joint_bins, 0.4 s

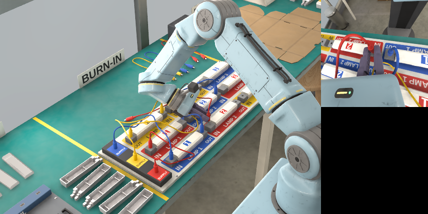R joints 18 59 19 94 -71 117 -39, 446 -113 862, -84 -30 -46, -34 94 1, 10. Torso joints 518. Base. Camera -180 798 1750, 53 -59 -61, -77 -64 -4

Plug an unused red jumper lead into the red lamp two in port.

129 130 128 130 129 123 132 1 128 128 128 128
